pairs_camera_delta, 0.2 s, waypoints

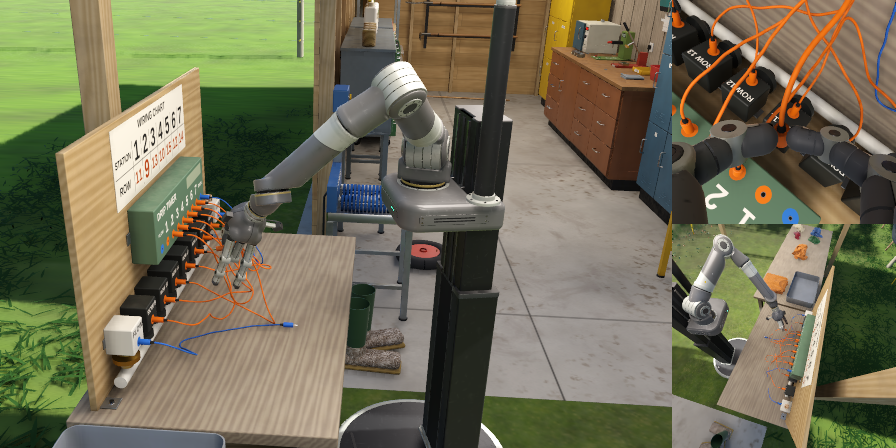R -302 65 1824, -53 52 67, 13 83 -54, 6, tips 0 -17 158, 30 106 170, 0 12 161, -30 106 170. Base. Camera 1005, 3 -93 -38

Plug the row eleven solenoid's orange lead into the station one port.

position x=-46 y=-7 z=-18 rotation rx=+9.1 ry=+3.3 rz=+10.2 grip=-6 thumb thumb_x=+0 thumb_y=+16 thumb_z=-10 index index_x=+0 index_y=-3 index_z=+2 middle middle_x=+0 middle_y=-26 middle_z=-18 ring ring_x=+0 ring_y=-3 ring_z=+2 | base forward=+1 left=+0 turn_left=+0.0
